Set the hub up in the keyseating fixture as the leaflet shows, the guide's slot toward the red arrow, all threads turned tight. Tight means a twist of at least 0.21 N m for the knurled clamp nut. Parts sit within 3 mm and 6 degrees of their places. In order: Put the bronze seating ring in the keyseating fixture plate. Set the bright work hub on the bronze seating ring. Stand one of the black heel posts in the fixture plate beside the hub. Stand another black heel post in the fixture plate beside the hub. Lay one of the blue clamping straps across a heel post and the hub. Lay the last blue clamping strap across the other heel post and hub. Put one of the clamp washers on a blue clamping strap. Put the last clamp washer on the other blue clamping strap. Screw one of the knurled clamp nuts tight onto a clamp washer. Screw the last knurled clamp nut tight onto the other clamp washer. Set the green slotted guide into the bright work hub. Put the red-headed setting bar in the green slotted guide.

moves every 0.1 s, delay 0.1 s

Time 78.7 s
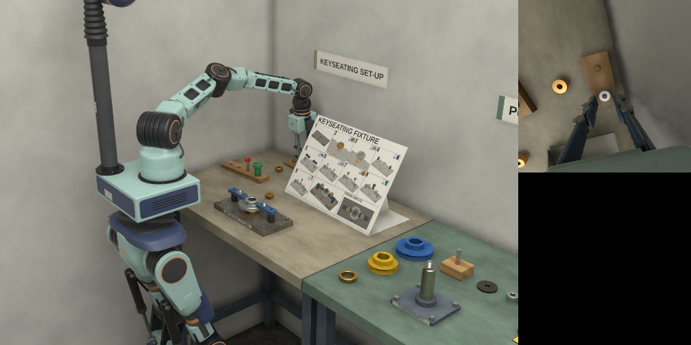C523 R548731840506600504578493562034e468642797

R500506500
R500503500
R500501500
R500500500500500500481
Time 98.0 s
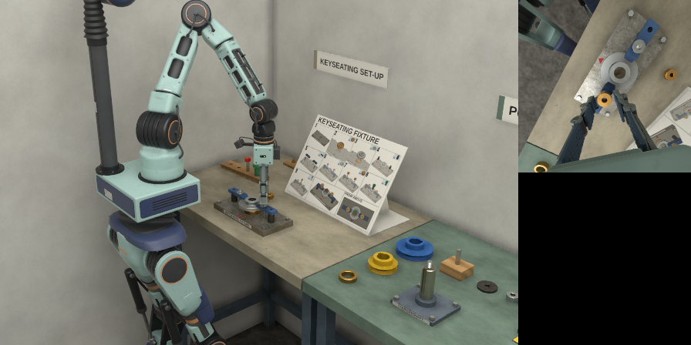C523 R508717728500600500486500599040e458581755

R500500500500445500500e501490477
R500500500500444500500
R500500500500445500500
R500499500500445499500e501494482
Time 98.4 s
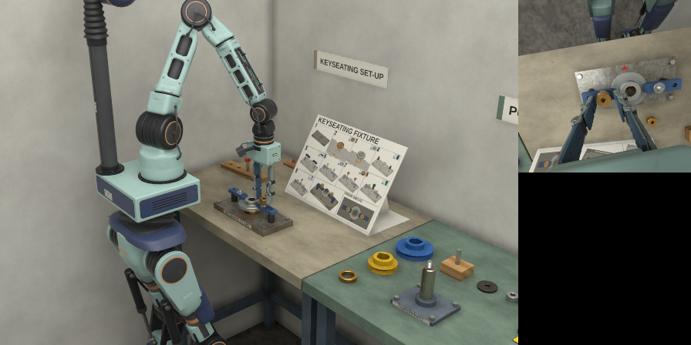C523 R508717728500600500423500564040e458578747

R500500500500445500500
R499500500500448500500
R500500500500468500500
R500500500500490500500
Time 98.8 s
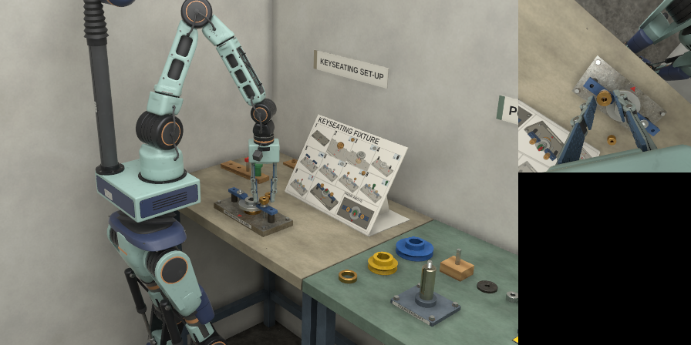C523 R508717728500600500401500490040e459575739

hold
hold
R500501500
R500503500500500500487
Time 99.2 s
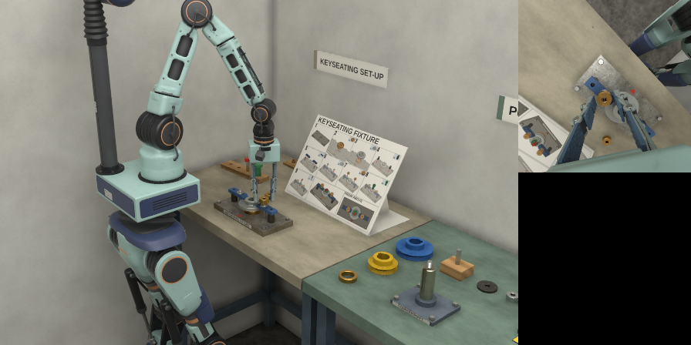C523 R509717728500600500401500489040e459575739

hold
hold
R500500500
R500500500500504500500
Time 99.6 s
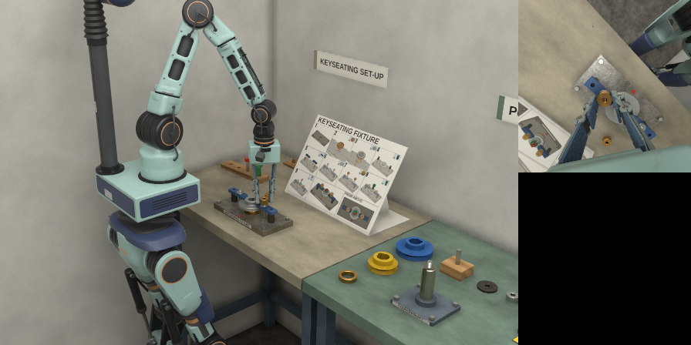C523 R509718728500600500401500489031e460575739

R500500500500523500500
R500500500500543500496e498504515
R500500500500552500500
R500500500500554500500
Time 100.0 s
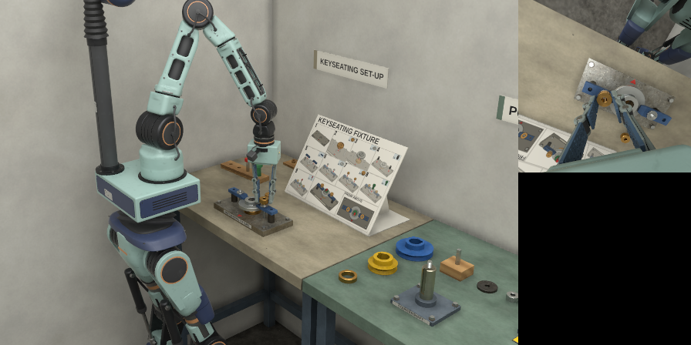C523 R509718728500600500405500532031e460576742

R499500500500555500500e498508522
R499500500500555500500
R499500501500554501500
R499500501500553501500e498512526
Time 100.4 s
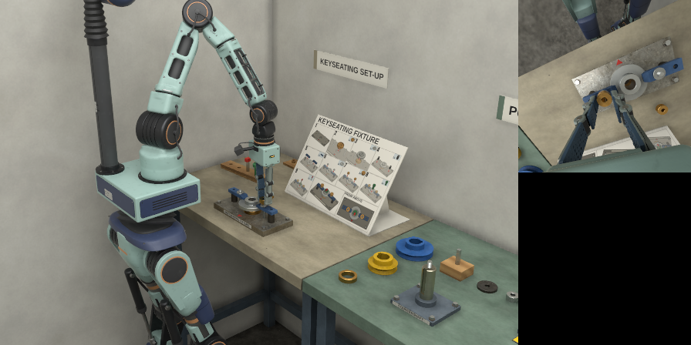C523 R509718728501600500469500595031e459580753

R498500501500553501500
R498500501500554501500
R498501502500554501500e497517528
R499501502500555501500
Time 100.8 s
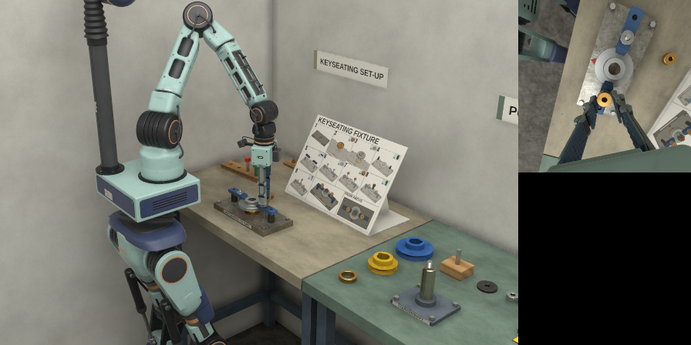C523 R509718727501600500538499592031e458584761

R499501502500555501500e498520528
R499501502500554500500
R499501502500554500500e499521525
R499501503500554501500
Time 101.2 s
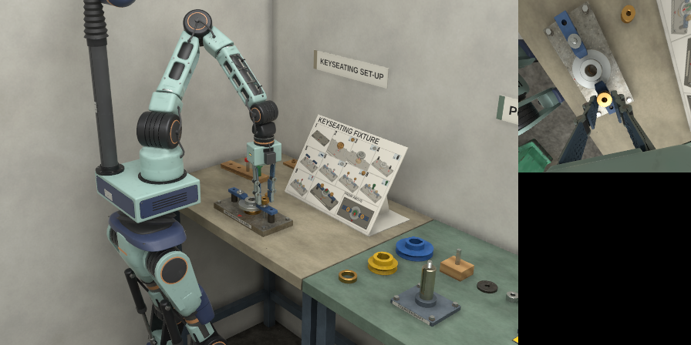C523 R509718727501600500594499534031e457593772

R500501503501554501500
R500501502501553500500e500521519
R500501502500554500500
R500501502500555500500
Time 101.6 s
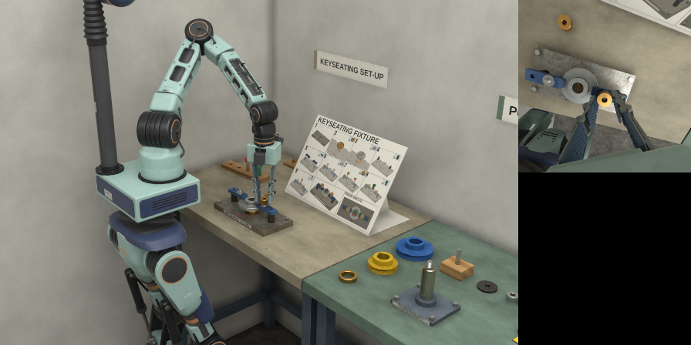C523 R509718727500600500589500455031e457602782

R500501502500554500500e500520515
R500501502501554500500
R501501502500554500500e501520512
R501501502500552500500
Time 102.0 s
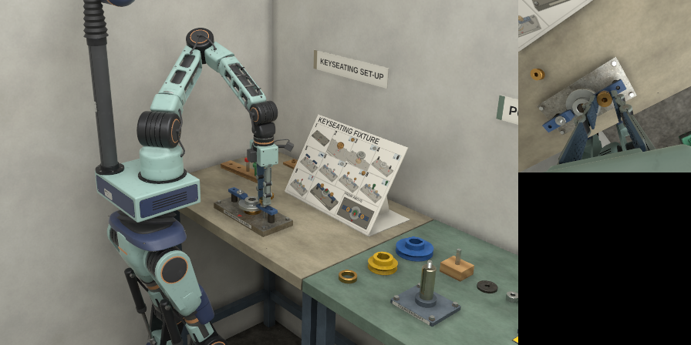C523 R509718728500600500519500402031e457612790

R501501502500538500500e500515508
R501501501501521500510
R501501501501509500509
hold
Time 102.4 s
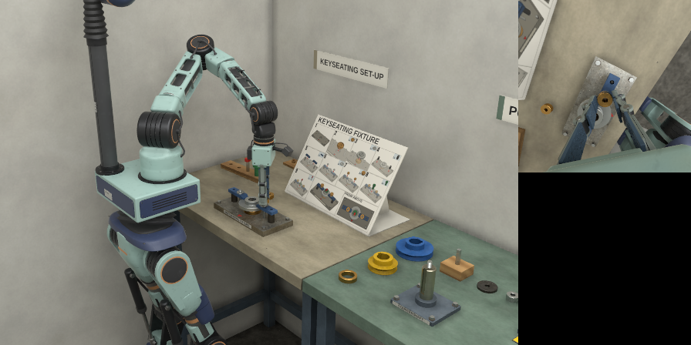C523 R509718728501600501481501402037e457616792

R499500500
R499500500500496500500
R500500500500477500500
R500500499500456500500e501487492
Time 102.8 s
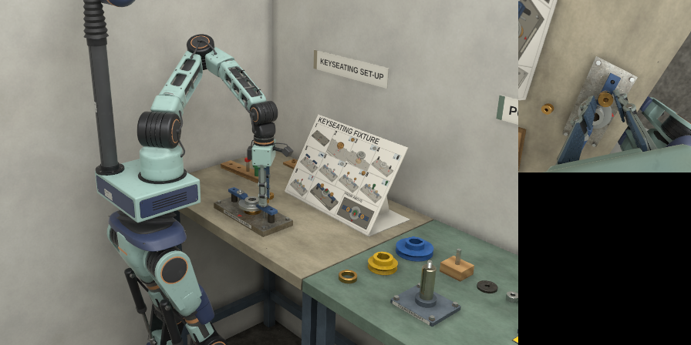C523 R509718728501600501486501401040e457616791

R500500500500447500500
R499500500499445500500
R500500500500445500500e499481488
R500500500500445500500
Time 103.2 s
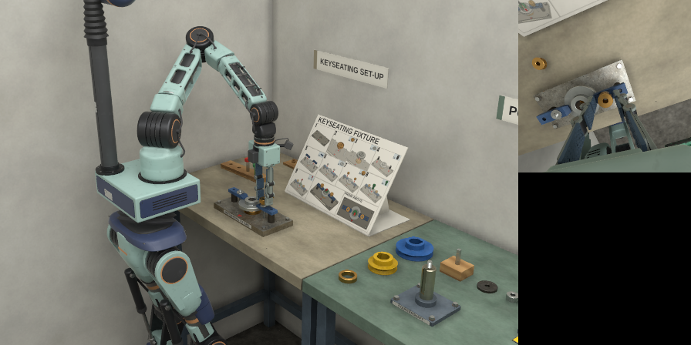C523 R509718728500600500568500427040e457607786

R500500500500444500500e499480485
R500499500500445499500
R500500499500446499500e500480482
R500500500500445500500
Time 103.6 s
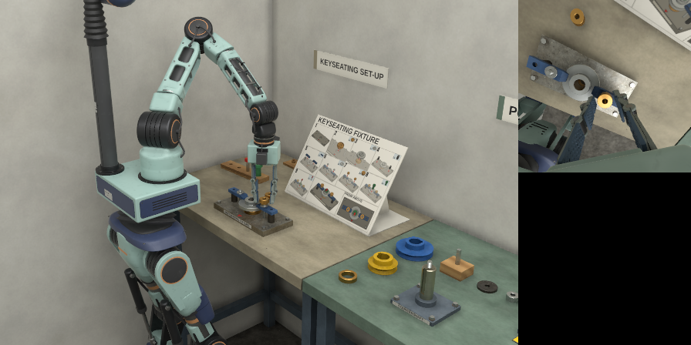C523 R509718728501600500600499491040e457600780

R500500500500444500500
R500500500500445500500e501481478
R499500500500446500500
R500500500500445500500
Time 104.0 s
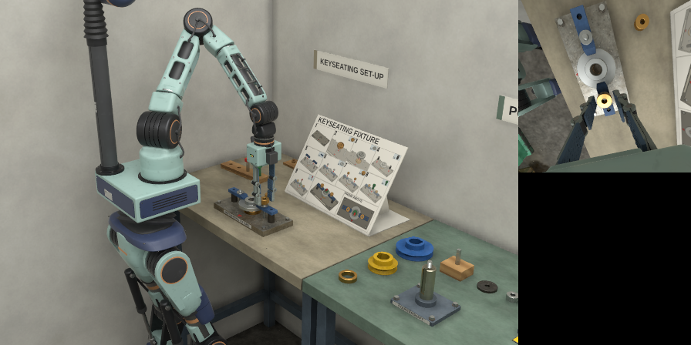C523 R509719728500600500573500568040e458591771

R500500500500445500500e502483476
R500499500500445500500
R500500500500445500500e502486476
R500500500500445500500
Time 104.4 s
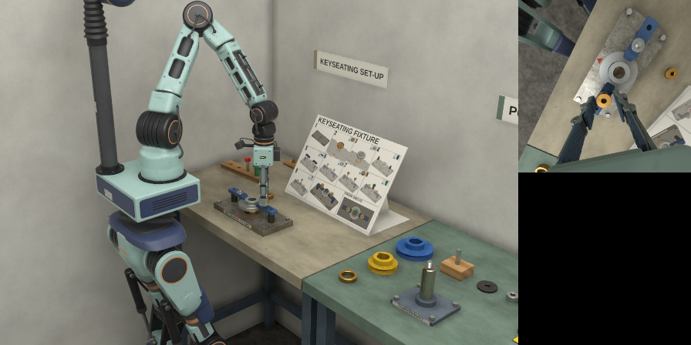C523 R509718728500600500488500599040e459582757

R500500500500445500500
R500500500500445500500e502491479
R500500500500445500500
R500500500500445500500
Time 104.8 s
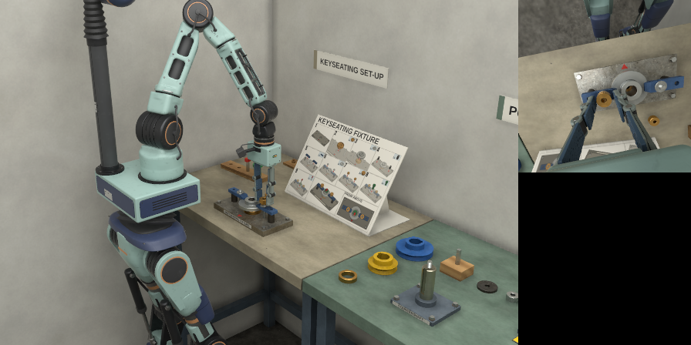C523 R509719728500600500425500566040e459579749

R500499500500445500500e502494481
R500499500500449500500
R500500500500469500500
hold
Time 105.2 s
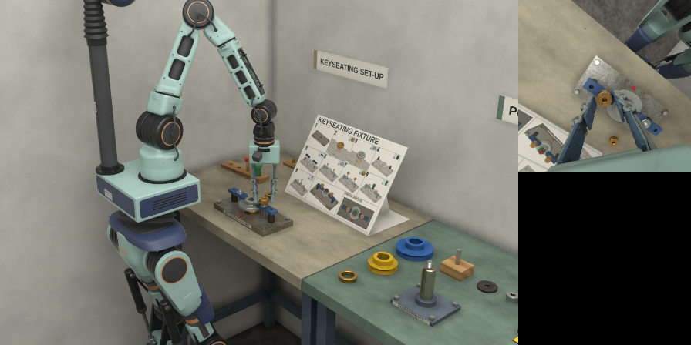C523 R509718728500600500400500495040e460576741

R500500500500499500500
hold
R500500500500500500487
hold
hold
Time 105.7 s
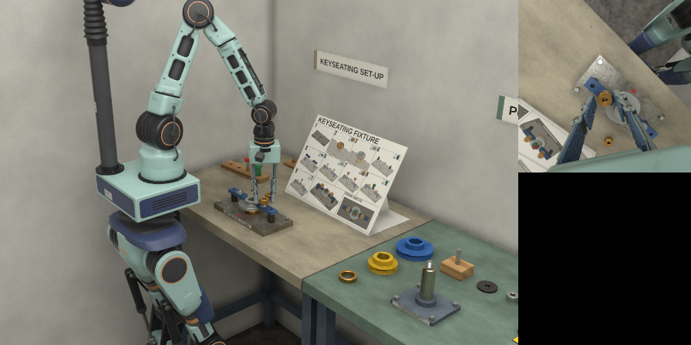C523 R509718728500600500400500491040e460576740

hold
R500500500500504500500
R500500500500523500500e499502509
R500501500500544500500
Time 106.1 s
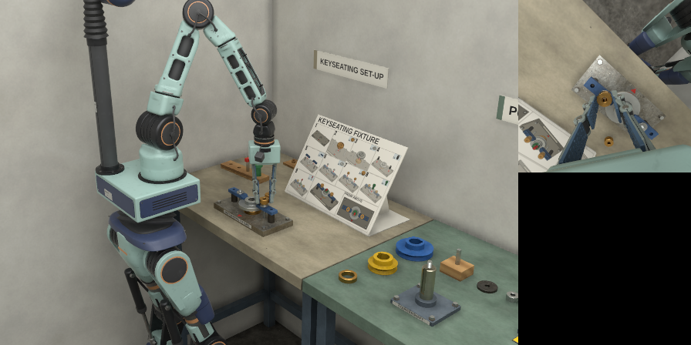C523 R509718728500600500400500493031e460576740

R500501500500553500500
R499501500500554500500e497507521
R499501500500554500500
R499501501500554501500
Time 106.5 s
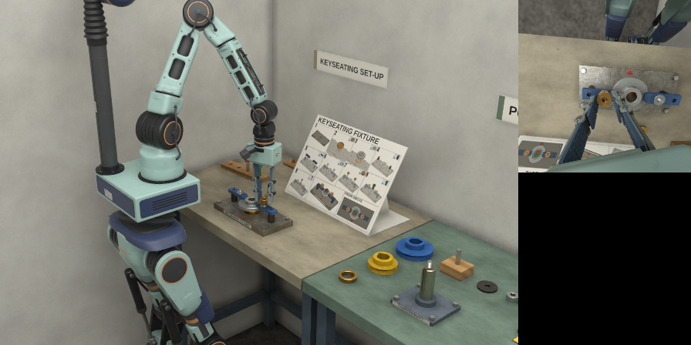C523 R509718728501600500428500569031e459579749

R499501501500554501500e498511525
R499501501500554501500
R499501501500554500500e498514527
R499501501500554500500
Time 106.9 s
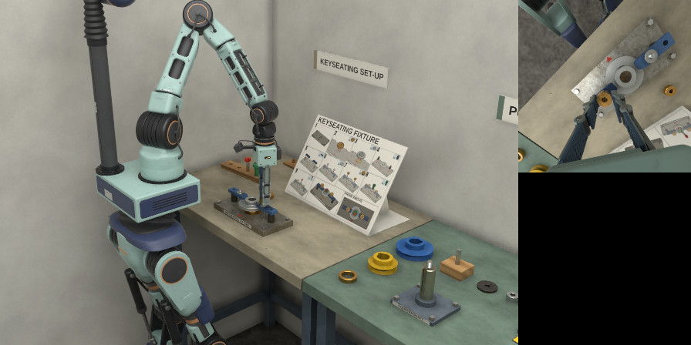C523 R509718728500600500492500600031e459582757

R499501502500554501500
R499501502500555501500e499519527
R499501502500554501500
R499501502500554500500e498521525
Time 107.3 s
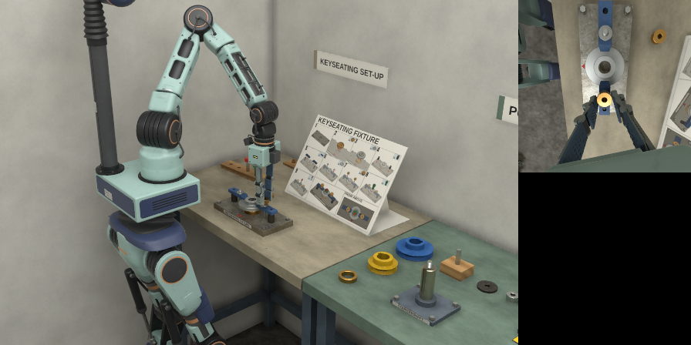C523 R509718727500600500567500574031e458589768

R499501502501554500500
R499501502501555500500e499522522
R500501502501555501500
R500501503500555501500
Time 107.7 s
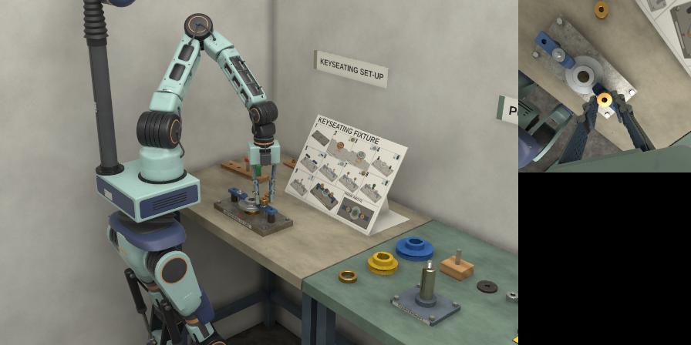C523 R509719727501600501600499491031e458600780

R500501502500554500500e499521519
R500501502500553500500
R500501502500554500500
R500501502500554500500e500521513
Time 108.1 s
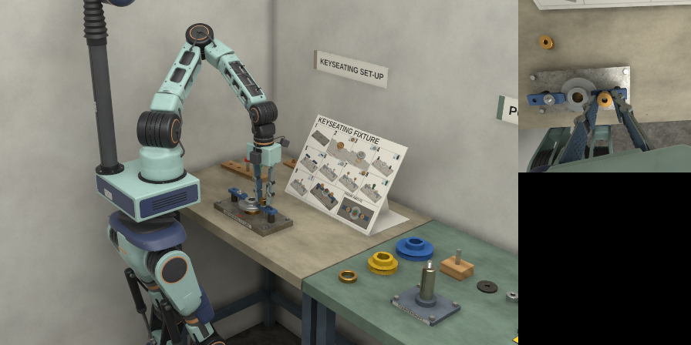C523 R509719728501600500569500428031e457607786

R500501501501555500500
R500501501501552500500e501519510
R500501501500537501500
R500501502500521501510
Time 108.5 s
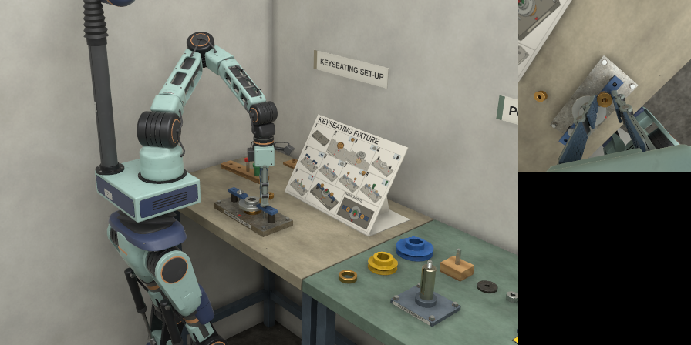C523 R509719728501600500489500401031e457616792

R500500502500509500509
hold
hold
R500501499500496500500
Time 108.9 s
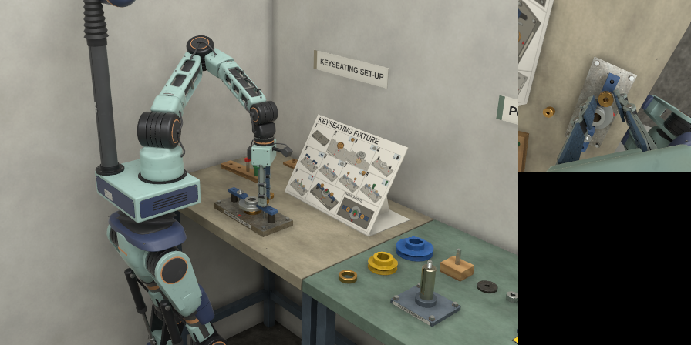C523 R509719728501600500477500403040e457617792

R500501499500477500500
R500500500500456500500e502487491
R500500500500446500500
R499500500500445500500
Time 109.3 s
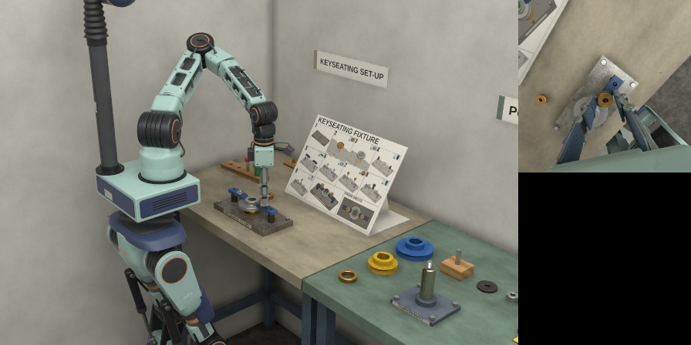C523 R509719728501600500511500401040e457614790

R499500500500445500500e500481487
R500499500500445500500
R500500500500445500500e500482486
R500500500500445500500
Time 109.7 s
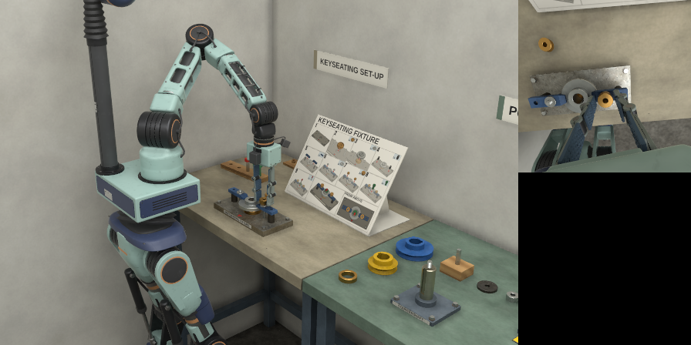C523 R509719728500600500580500441040e457605784

R500500500500445500500e500480483
R500500500500445499500
R500500500500445499500e501480480
R500499500500445500500
